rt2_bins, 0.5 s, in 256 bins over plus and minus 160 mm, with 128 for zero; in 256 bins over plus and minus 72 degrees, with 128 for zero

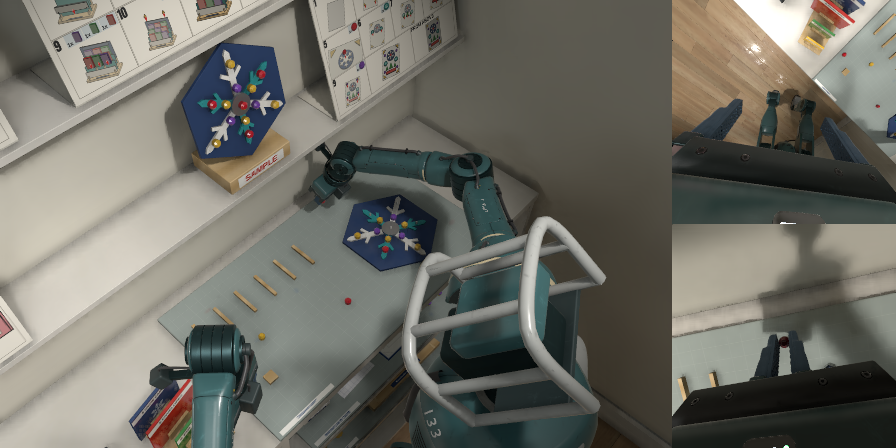R 492 -624 53, 34 -17 -92, -46 -89 0, 15. L 401 115 388, 0 0 -100, 0 -100 0, 110. Base. Camera 139 481 1354, 18 -61 -77, -96 -27 -1

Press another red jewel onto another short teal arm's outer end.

0 41 127 135 127 128 167 255 128 128 128 128 128 128 0 128 128 128
